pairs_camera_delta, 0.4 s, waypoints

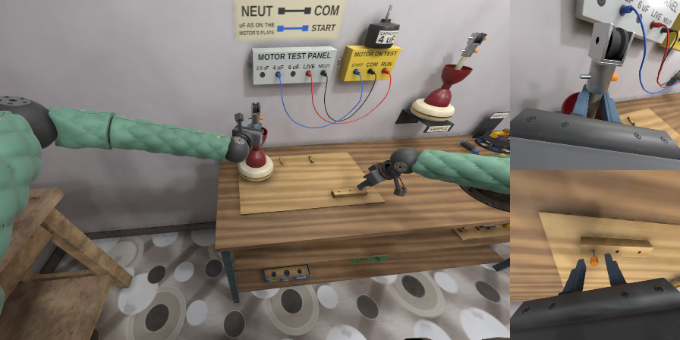R 463 63 821, -16 45 88, -90 29 -32, 36. L 5 -184 802, 33 -56 76, 94 22 -25, 20. Base. Head -6 41. Camera 666, 0 -74 -67

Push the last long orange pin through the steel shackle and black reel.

R: position x=+0 y=+0 z=+0 grip=-36 | L: position x=+0 y=+0 z=+0 grip=-10 | head pan=-0.1 tilt=+0.0
